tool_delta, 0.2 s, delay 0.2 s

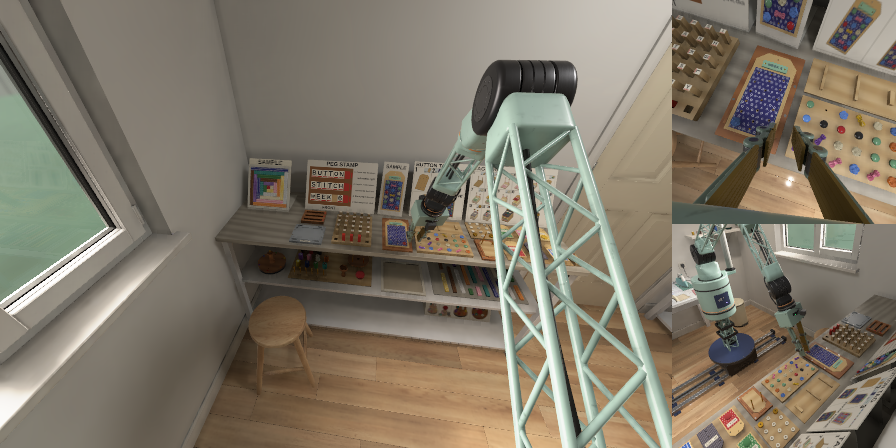R 367 755 931, -1 92 39, 100 0 4, 33. Base. Camera 821, 0 59 81, 100 0 0

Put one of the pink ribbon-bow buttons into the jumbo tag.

R482567493511500475500 B500500500
